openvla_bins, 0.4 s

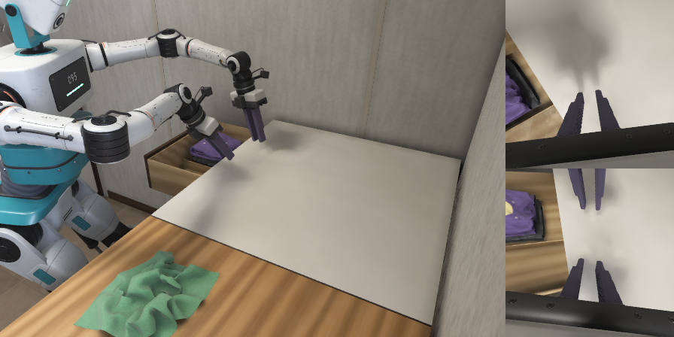R -84 -47 1197, 47 57 67, 66 29 -70, 25. L 20 -107 1294, 25 88 41, 64 17 -75, 25. Base. Camera 1417, -1 -86 -51

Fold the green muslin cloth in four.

128 128 127 128 128 128 50 128 128 128 128 128 128 50 132 127 80
